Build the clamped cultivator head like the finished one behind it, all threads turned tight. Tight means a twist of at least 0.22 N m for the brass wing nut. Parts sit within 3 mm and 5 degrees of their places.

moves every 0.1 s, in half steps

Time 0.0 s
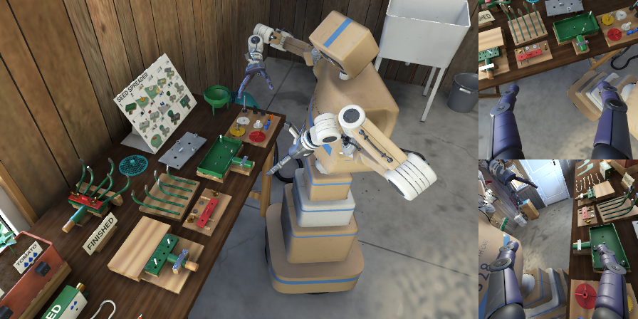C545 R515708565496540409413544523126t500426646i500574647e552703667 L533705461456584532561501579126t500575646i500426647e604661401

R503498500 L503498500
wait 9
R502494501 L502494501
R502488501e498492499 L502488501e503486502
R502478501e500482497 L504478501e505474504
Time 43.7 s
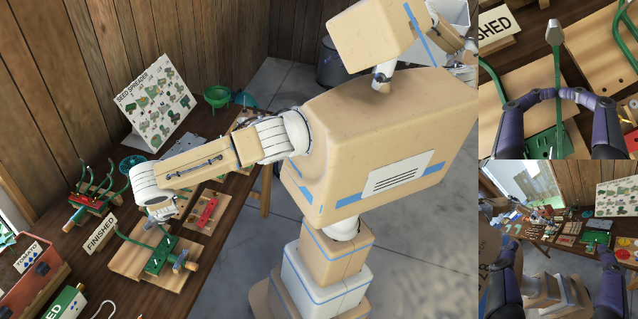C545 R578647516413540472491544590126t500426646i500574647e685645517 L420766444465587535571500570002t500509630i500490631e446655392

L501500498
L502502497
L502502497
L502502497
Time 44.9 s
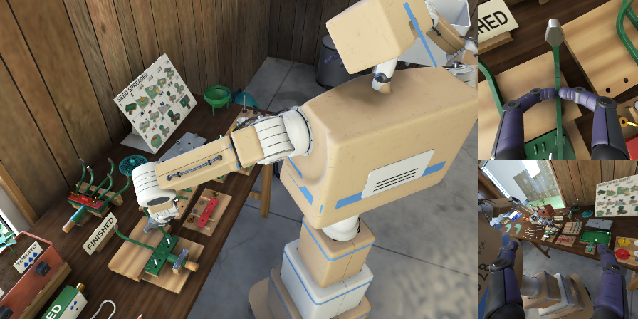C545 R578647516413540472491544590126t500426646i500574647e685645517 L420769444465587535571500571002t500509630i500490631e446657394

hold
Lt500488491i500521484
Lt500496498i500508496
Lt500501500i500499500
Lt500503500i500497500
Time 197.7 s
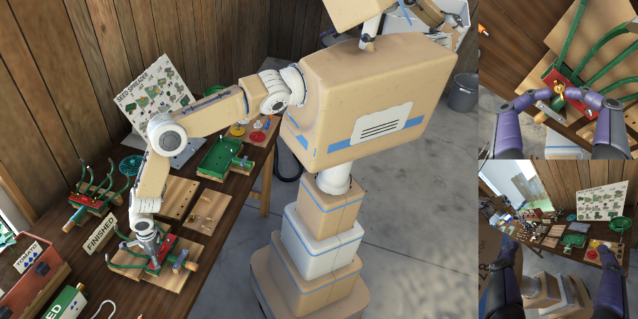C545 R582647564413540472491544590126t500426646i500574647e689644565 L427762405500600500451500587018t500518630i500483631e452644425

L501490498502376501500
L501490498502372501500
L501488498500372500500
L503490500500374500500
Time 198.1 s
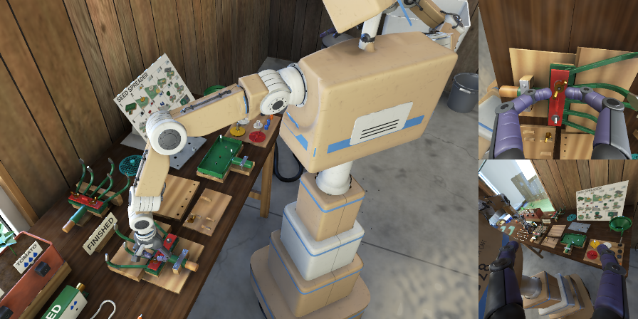C545 R582647564413540472491544590126t500426646i500574647e689644565 L427761405500600500401500516019t500518630i500483631e452642424

L502496501500376500500
L503498500500374500500
L504498498500374500500
L503496500500376500500
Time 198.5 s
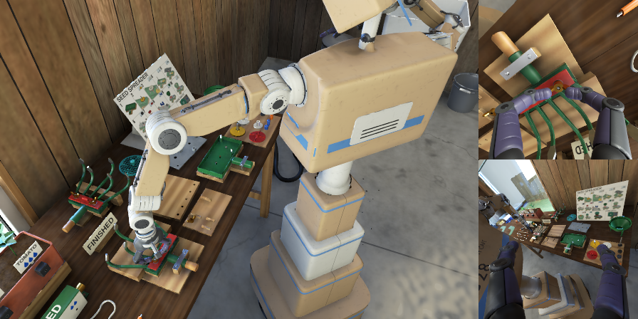C545 R582647564413540472491544590126t500426646i500574647e689644565 L427761405500600500426500433019t500518630i500483631e452642424

L501498498500372500500
L501502498500374500500
L503506500500374500500
L503510500499372502500
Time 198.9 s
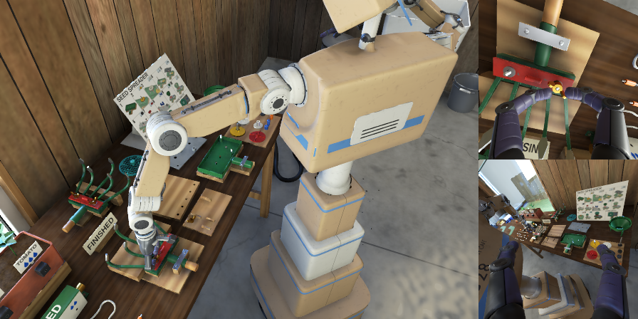C545 R582647564413540472491544590126t500426646i500574647e689644565 L427762405501600500507500400018t500518630i500483630e452643424

L501514498499390502500
L501510498502476501500
L503506500502562501500
L503500500500614500500
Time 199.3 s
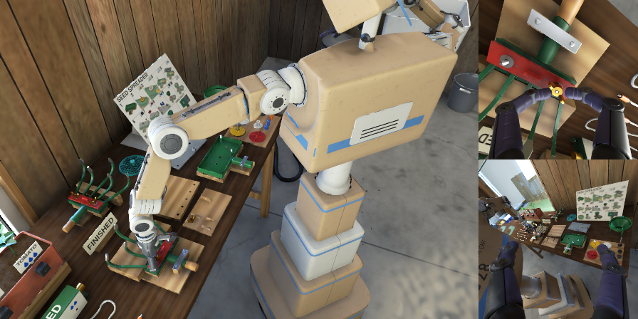C545 R582647564413540472491544590126t500426646i500574647e689644565 L427764405500600500508500400018t500518630i500483631e453646424

L503498500500624500500
L504496498500624500500
L504498498500624500500
L504498498500624500500
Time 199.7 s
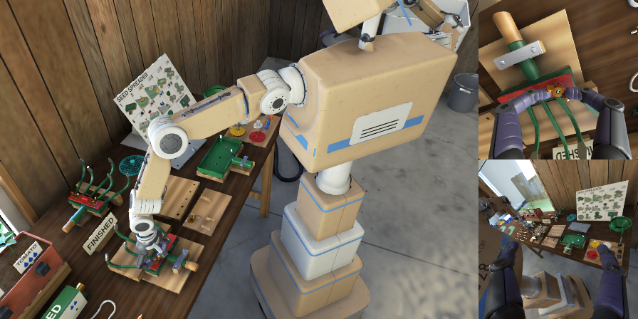C545 R582647564413540472491544590126t500426646i500574647e689644565 L427764405500600500427500431019t500518630i500482631e453646424

L504496498500624500500
L504496498500624500500
L504496498500626500500
L502498497500626500500e499504509
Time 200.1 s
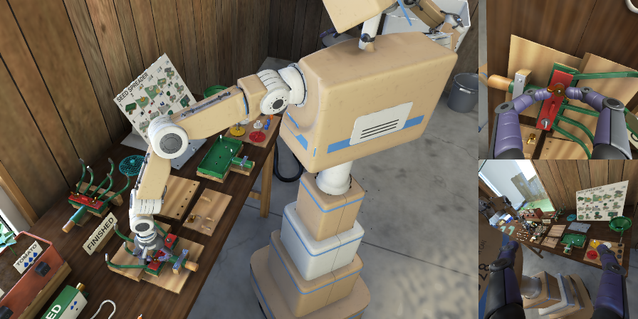C545 R582647564413540472491544590126t500426646i500574647e689644565 L427764405500600500401500513019t500519630i500482631e452646424

L501498498502624501500
L502496501502626501500
L503496500500626500500
L503496500500626500500
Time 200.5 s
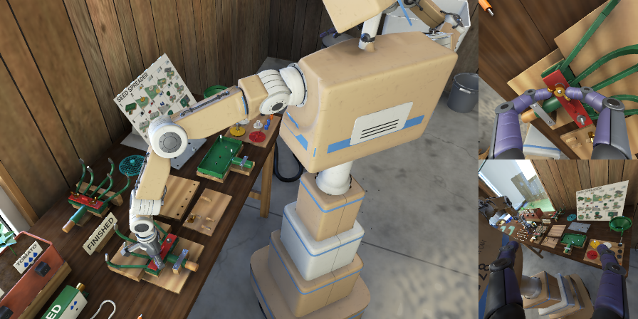C545 R582647564413540472491544590126t500426646i500574647e689644565 L427764404500600500448500585019t500519630i500482631e452647426

L503498500500624500500
L504498501500624500500t500499500
L506496499500618500500
L506496499500576500500
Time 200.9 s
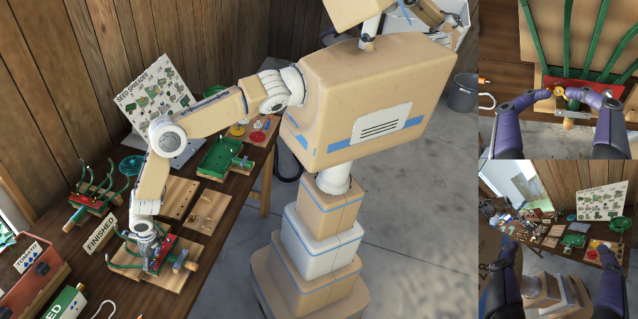C545 R582647564413540472491544590126t500426646i500574647e689644565 L427764405500600500528500596019t500518630i500482631e452647426

L504496498500530500500
hold
hold
L502498497500502500500
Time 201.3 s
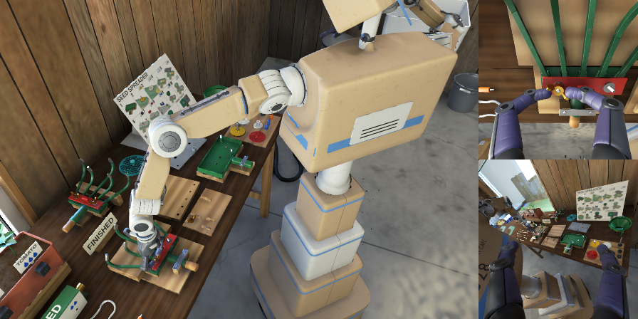C545 R582647564413540472491544590126t500426646i500574647e690644565 L427764405500600500534500594019t500518630i500483631e452647426

L502496497500498500500
L504494495500456500500
L502490497502406501500
L502488497500380503500
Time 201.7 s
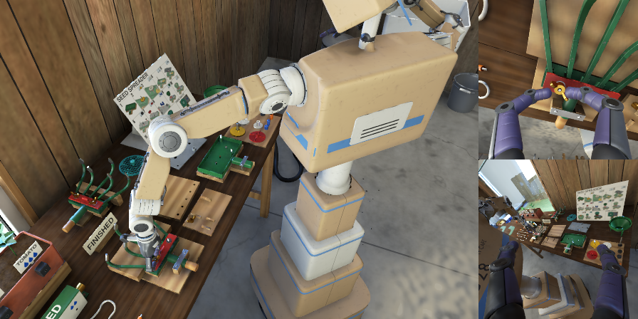C545 R582647564413540472491544590126t500426646i500574647e689644565 L427764404500600501494499600019t500518630i500483631e452647425

L501486498499376502500
L503488500500372500500
L503488500500372500500
L502490501500376500500
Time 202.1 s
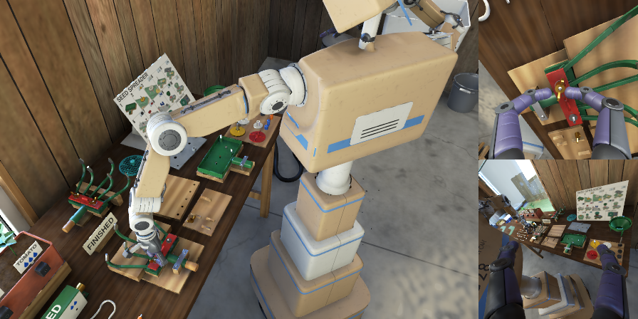C545 R582648564413540472491544590126t500426646i500574647e689644565 L427762404500600500418500557018t500518630i500483631e452644424

L502488501500376500500
L503490500502374501500
L504494498502376501500
L503498500500374500500
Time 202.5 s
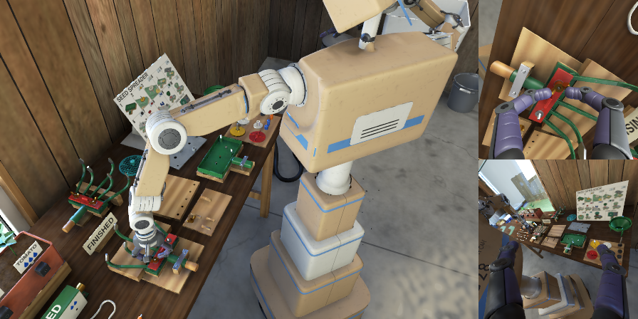C545 R582647564413540472491544590126t500426646i500574647e689644565 L427761404500600500404500471018t500518630i500483631e452642424

L501498498500374500500
L501498498500374500500
L503498500500374500500
L503502500500376500500
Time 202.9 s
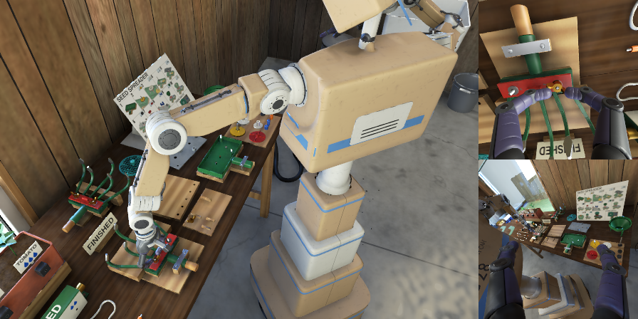C545 R582647564413540472491544590126t500426646i500574647e689644565 L427761405500600500463500407018t500518630i500483631e452642424

L503506500500374500500
L501510498500374500500
L501512498500390500500
L504510498500474500500
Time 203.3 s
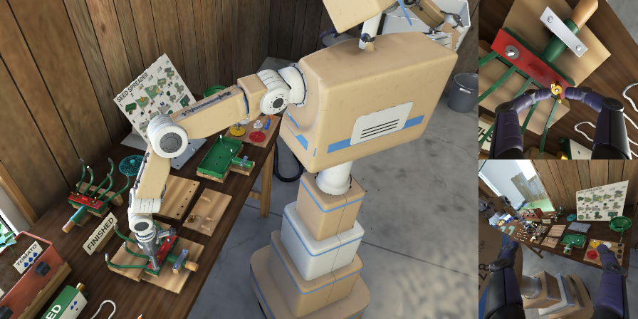C545 R582647564413540472491544590126t500426646i500574647e689644565 L427764405501600500539499408018t500518630i500483631e452645424

L503504500500564500500
L503500500502614501500
L503498500502624501500
L503498500500624500500
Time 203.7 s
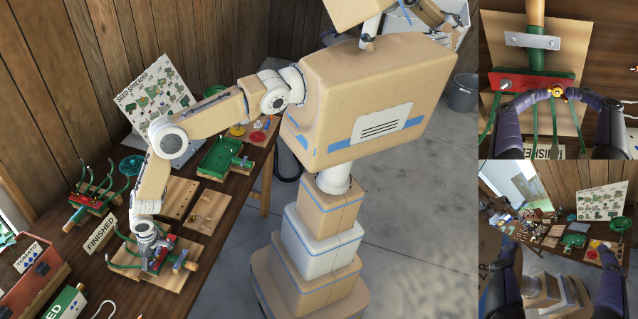C545 R582647564413540472491544590126t500426646i500574647e689644565 L427764405500600500463500407019t500518630i500482631e453646424

L501498498499626502500
L504498498500626500500
L505496496500628500500
L505496496500624500500
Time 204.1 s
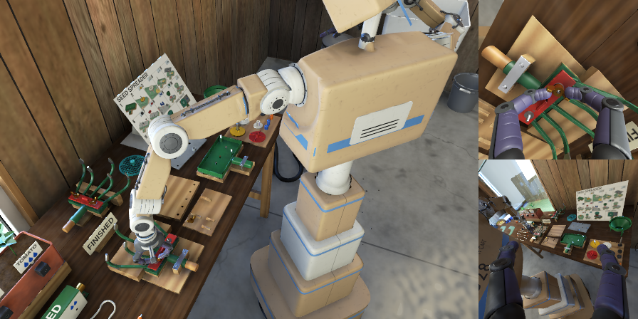C545 R582647564413540472491544590126t500426646i500574647e689644565 L427764405500600500404500471019t500518630i500482631e452646425

L502496497500624500500
L502498497500626500500
L502498497500628500500
L501496498502624501500
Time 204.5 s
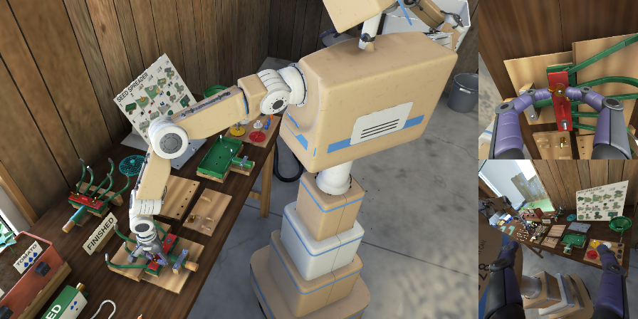C545 R582647564413540472491544590126t500426646i500574647e689644565 L427764404500600500417500556019t500518630i500483631e452647425

L503496500502626501500
L503496500500626500500t500500499i500500499
L503496500500626500500
L504498501500626500500
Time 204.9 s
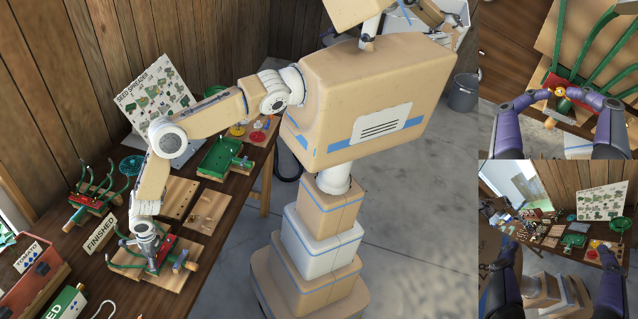C545 R582647564413540472491544590126t500426646i500574647e689644565 L427764404500600500492500600020t500519630i500483630e452647425

L506496499500608500500
L506492499500528500500i500500501
L504490498500438500500
L504488498502386501500t500499500
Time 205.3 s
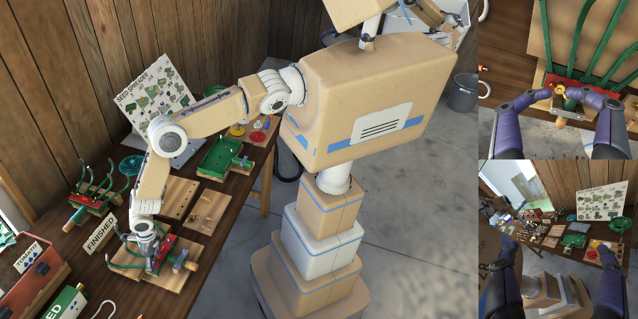C545 R582647564413540472491544590126t500426646i500574647e690644565 L427763404500600500493500600019t500518630i500482631e452646425

L501488498502374501500
L500488500500376500500
L503490500500376500500
L503490500500374500500
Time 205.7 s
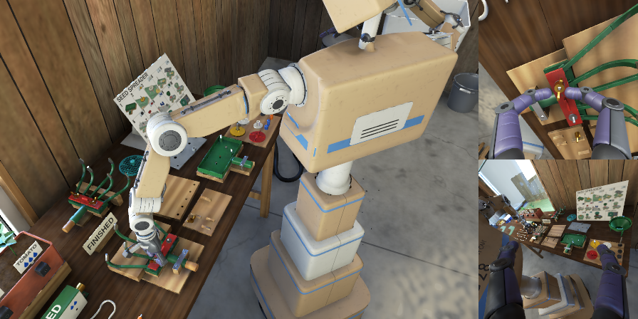C545 R582648564413540472491544590126t500426646i500574647e689644565 L427762405500600500418500557019t500518630i500482631e452644424

L501488498500374500500
L501490498500376500500
L503494500500372500500
L503498500500376500500
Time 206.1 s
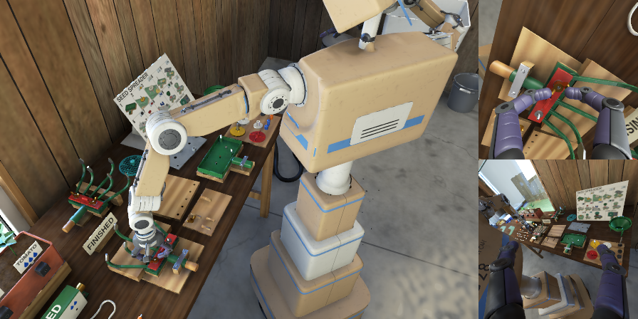C545 R582647564413540472491544590126t500426646i500574647e689644565 L427761405500600500404500471019t500518630i500482631e452642424

L503498500500374500500
L504498498500374500500
L503498500500374500500
L501502498500376500500
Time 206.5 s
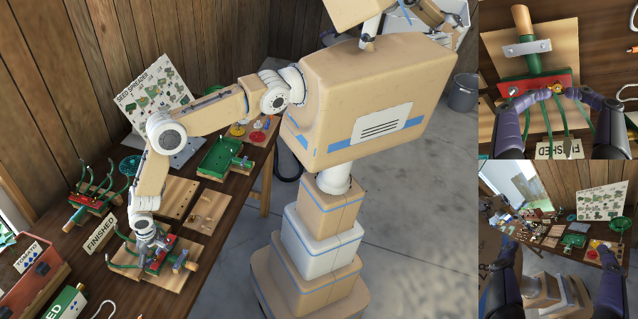C545 R582647564413540472491544590126t500426646i500574647e689644565 L427761404500600499462500407018t500518630i500482631e452642424

L503506500500376500500
L503510500499374502500
L501512498499388502500
L501510498502472501500
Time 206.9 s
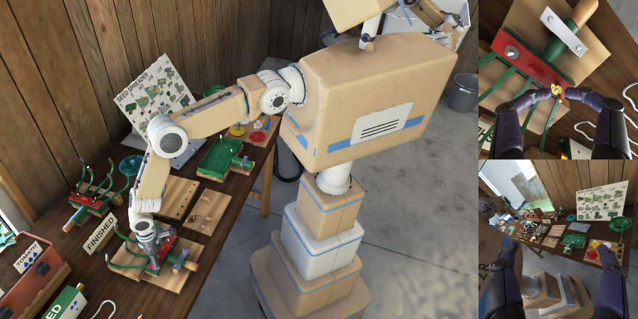C545 R582647564413540472491544590126t500426646i500574647e689644565 L427764405501600499540499408018t500518630i500483631e452645424

L504506498500562500500
L503500500500614500500
L503498500500626500500
L501496498500626500500e497504508
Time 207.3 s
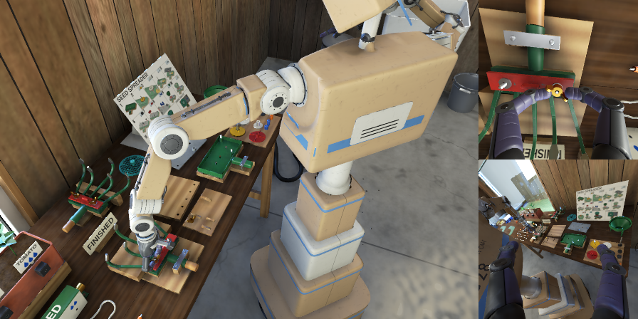C545 R582647564413540472491544590126t500426646i500574647e689644565 L427764405500600500463500407019t500518630i500482631e453646424

L504498498500626500500
L504498498500624500500
L505496496500626500500i500500499
L504496498500624500500
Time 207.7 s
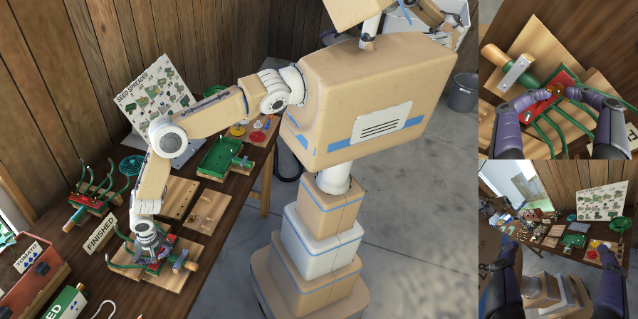C545 R582647564413540472491544590126t500426646i500574647e690644565 L427764405500600500405500470019t500518630i500482631e452647425

L502496497500626500500
L502496497500624500500
L502496497500624500500i500501500
L501496498500622500500
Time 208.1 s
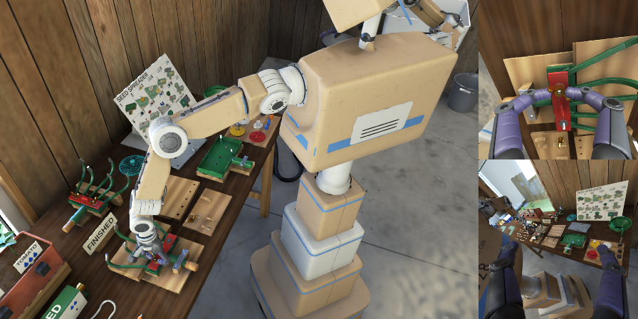C545 R582647564413540472491544590126t500426646i500574647e689644565 L427764404500600500416500554019t500518630i500482630e452647425

L503498500500626500500
L503498500502626501500
L503496500500626500500
L504496498500624500500
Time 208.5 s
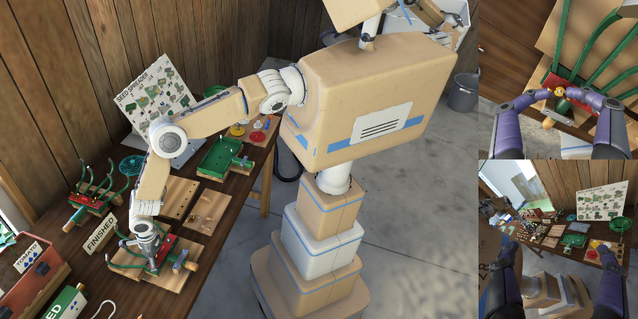C545 R582647564413540472491544590126t500426646i500574647e689644565 L427764405500600500489500599019t500518630i500483631e452647426

L506496499500618500500
L506498499500576500500
L504498498500532500500
hold
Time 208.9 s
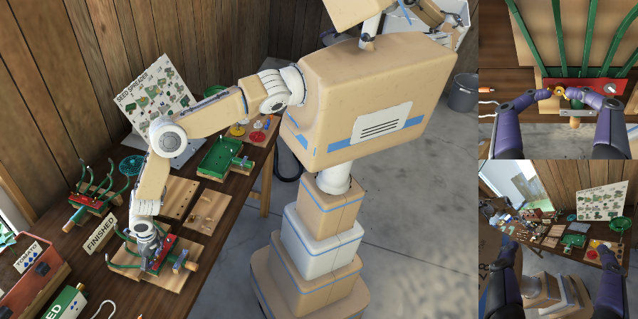C545 R582647564413540472491544590126t500426646i500574647e690644565 L427764405500600500534500594019t500518630i500483631e452647426

hold
L505496496500502500500
L505496496500498500500
L504494498500454500500
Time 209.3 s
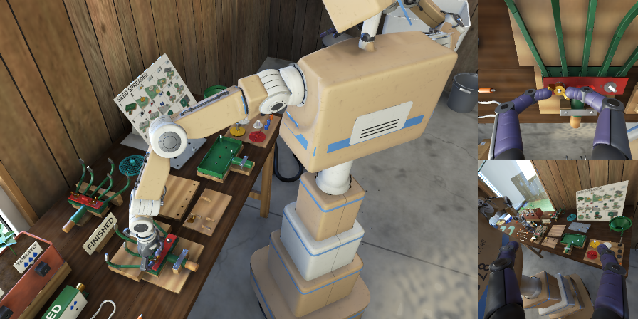C545 R582647564413540472491544590126t500426646i500574647e690644565 L427764405500600500532500595019t500518630i500483631e452647426

L506490499500406500500
L504488498502378501500
L503488500500374500500
L502490501500376500500
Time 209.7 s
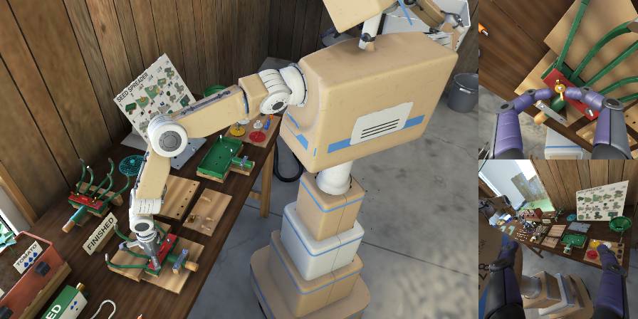C545 R582647564413540472491544590126t500426646i500574647e689644565 L427763405500600501451500587018t500518630i500483631e452645425

R503498500 L502488501500376500500
L503488500499374502500
L504490498500374500500
L502492497500374500500
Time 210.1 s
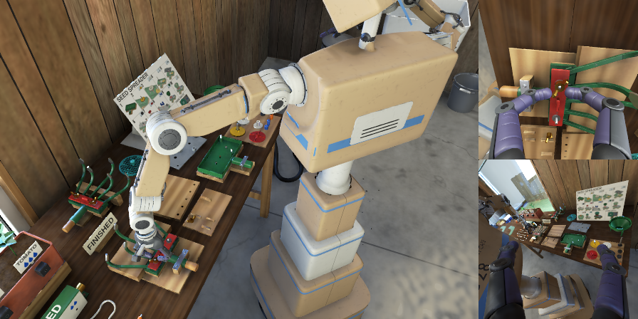C545 R582648564413540472491544590126t500426646i500574647e689644565 L427761405500600500401500516018t500518630i500483631e452643424

L501494498500374500500
L502496501500374500500
L503498500500372500500
L504498498500374500500
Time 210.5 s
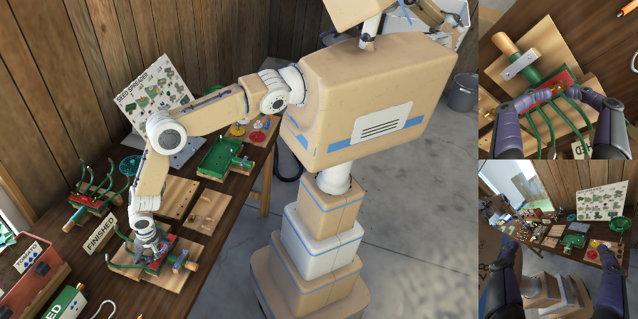C545 R582648564413540472491544590126t500426646i500574647e689644565 L427761405500600500426500433018t500518630i500483631e452642424

L503498500500372500500
L501502498499374502500
L501506498499376502500
L504510498500372500500
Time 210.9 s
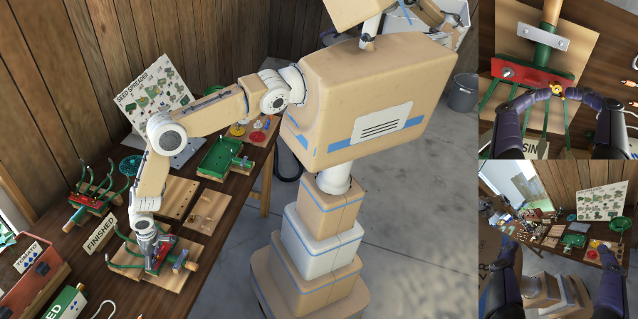C545 R582648564413540472491544590126t500426646i500574647e689644565 L427762405500600499507499400018t500518630i500483631e452643424

L503512500502390501500
L503510500502476501500
L501504498500564500500
L501500498500616500500
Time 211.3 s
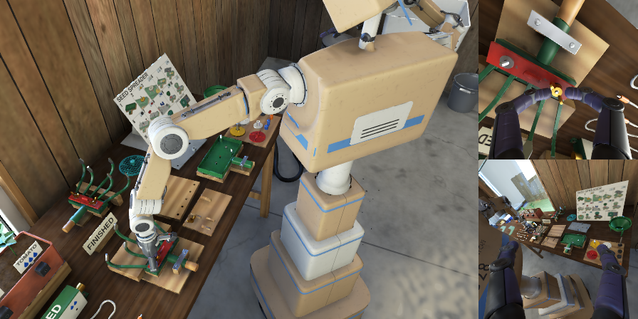C545 R582647564413540472491544590126t500426646i500574647e689644565 L427764405501600500508500400018t500518630i500483631e453646424

L503498500500626500500
L503498500500628500500
L503498500500626500500
L505498496500624500500
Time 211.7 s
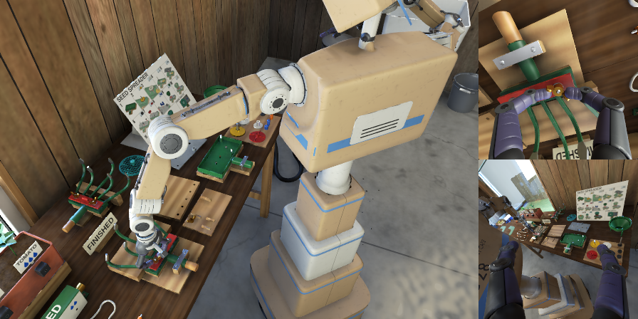C545 R582648565413540472491544590126t500426646i500574647e689644565 L427765405500600500426500432019t500518630i500483631e453646424

L505496496500628500500
L505496496500626500500
L505498496500628500500
L505498496500626500500
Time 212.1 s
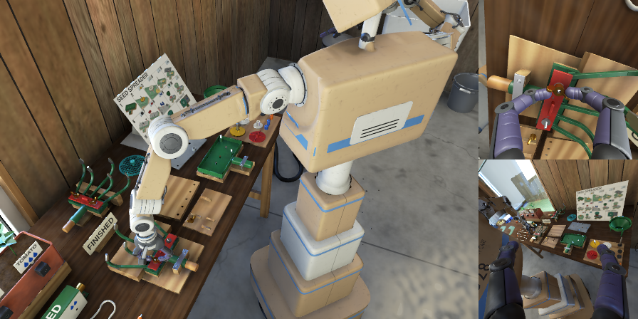C545 R582647564413540472491544590126t500426646i500574647e690644565 L427765405500600500401500515019t500519630i500483631e453646425

L505498496500626500500
L505498496500626500500t500499500
L504498498500620500500i500499500
L503496500500474500500
